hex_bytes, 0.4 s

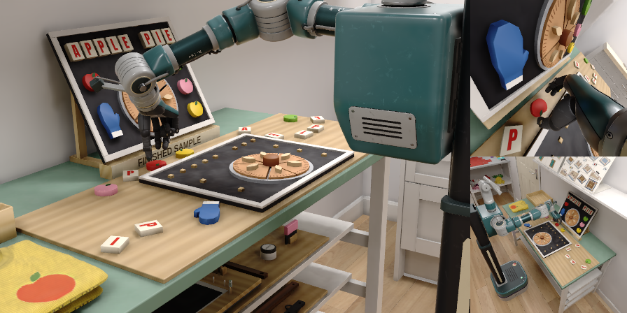R -194 424 1395, 1 100 2, 27 -2 96, 59, tips 15 10 124, 24 83 126, 6 84 125, -10 41 66, -21 40 59. Base. Camera 480, -1 30 95, 100 2 0

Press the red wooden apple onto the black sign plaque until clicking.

8047DA9177D78227E463E800800800800800800800800800800800800800800800800800800
